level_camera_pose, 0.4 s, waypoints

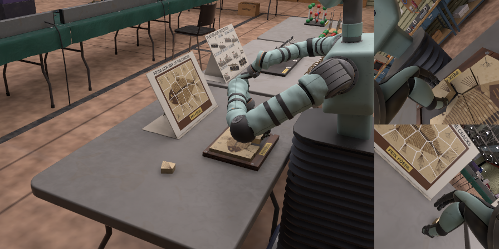R 270 670 1748, 0 100 0, -84 0 54, 50, tips 13 8 105, 18 71 106, 4 71 106. L 294 705 1363, 0 100 -1, -94 0 33, 33, tips 12 -16 105, 18 -60 105, 4 -62 106. Base. Camera 771, 1 44 90, 100 -2 0
R567668687500600500416500554050t500500500i500500500m500500500 L573676591500600499406500533033t500500500i500500500m500500500 B500500500

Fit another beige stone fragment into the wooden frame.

Ri500501500m500501500 L574676591500600499407500536018t502482496i500512497m500506498 B500499500
